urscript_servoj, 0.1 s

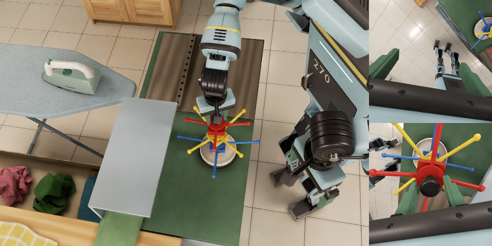R joints 136 8 -131 87 133 -65 151, 469 -55 262, 0 0 -100, 99 -11 0, 46. L joints -12 145 39 83 140 -99 27, 402 313 518, 0 0 -100, 0 -100 0, 110. Torso joints 514. Base. Camera 698 519 1323, -10 -49 -87, -93 37 -10
servoj([2.3672, 0.1445, -2.2863, 1.5196, 2.3279, -1.1265, 2.6353]) # right
rq_move(149) # right
servoj([-0.2015, 2.5258, 0.6764, 1.4551, 2.4413, -1.7364, 0.4630]) # left
rq_move(0) # left
set_torso([0.514])
set_base([0.000, 0.000, 0.0000])

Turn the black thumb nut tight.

servoj([2.3368, 0.1716, -2.2384, 1.5204, 2.2755, -1.1585, 2.5502]) # right
servoj([-0.2035, 2.5272, 0.6767, 1.4543, 2.4417, -1.7360, 0.4632]) # left
set_base([0.000, 0.000, -0.0004])
